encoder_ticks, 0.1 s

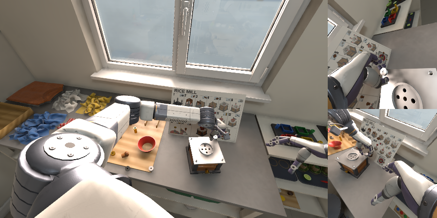R joints 54 21 -39 59 82 -78 -26, 632 -101 223, -34 26 -90, 61 79 0, 96, tips 15 -12 123, 21 106 124, 4 106 125, -13 107 122, -28 104 102. L joints 55 38 -75 89 39 -52 42, 617 153 131, -1 0 -100, -96 28 1, 30, tips 15 -24 125, 24 -69 125, 6 -69 125, -10 -40 66, -21 -39 59. Torso joints 888. Base. Camera 110 56 754, 53 49 -69, 68 -74 0
2662,2284,1606,2716,2980,1158,1751,96,15,-12,123,21,106,124,4,106,125,-13,107,122,-28,104,102,2670,2484,1195,3056,2490,1455,2529,30,15,-24,125,24,-69,125,6,-69,125,-10,-40,66,-21,-39,59,888,0,0,2048

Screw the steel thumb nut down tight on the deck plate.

2663,2284,1606,2716,2981,1157,1751,96,15,-12,123,21,106,124,4,106,125,-13,107,122,-28,104,102,2632,2409,1243,3061,2312,1219,2867,30,15,-23,125,24,-69,125,6,-69,125,-10,-40,66,-21,-39,60,888,0,0,2048
